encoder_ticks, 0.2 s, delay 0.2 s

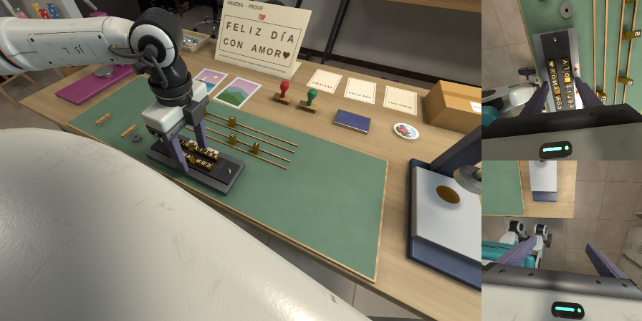R joints 169 70 -124 118 -49 115 -131, 270 -336 1039, 0 0 -100, 0 -100 0, 128. L joints 96 81 -92 135 -86 92 -29, 310 312 802, -1 0 -100, 99 12 -1, 68. Torso joints 218. Base. Head 35 53. Camera 131 43 1178, 49 35 -80, 58 -82 0
3968,2846,634,3385,1494,3359,558,128,3138,2964,1002,3581,1067,3098,1720,68,218,0,0,2048,2447,2651

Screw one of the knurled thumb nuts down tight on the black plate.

3968,2847,635,3385,1494,3359,558,128,3146,2964,1012,3577,1082,3109,1718,68,218,0,0,2048,2447,2650
